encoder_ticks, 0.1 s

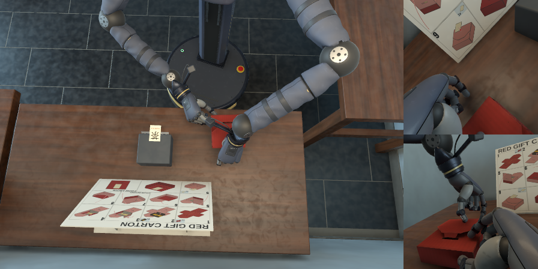R joints 34 17 -78 86 -47 -9 136, 457 175 38, -3 85 -53, 88 28 39, 19, tips 16 24 124, 16 73 125, 6 44 67, -10 42 59, -22 41 54. L joints 90 46 -121 90 75 -43 58, 559 247 40, -30 -11 -95, -95 -3 30, 42, tips 15 -8 119, 15 -86 120, 7 -44 74, -10 -40 66, -22 -39 60. Torso joints 719. Camera 777 234 1075, -23 -8 -97, -33 94 0
2438,2239,1162,3026,1515,1950,3597,19,16,24,124,16,73,125,6,44,67,-10,42,59,-22,41,54,3077,2574,674,3075,2900,1557,2710,42,15,-8,119,15,-86,120,7,-44,74,-10,-40,66,-22,-39,60,719

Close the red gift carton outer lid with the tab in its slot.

2441,2238,1155,3019,1521,1949,3599,4,16,30,123,15,67,124,6,43,67,-11,42,59,-22,41,54,3075,2574,674,3072,2900,1559,2708,42,15,-8,118,15,-86,120,7,-44,74,-10,-40,66,-21,-39,59,719
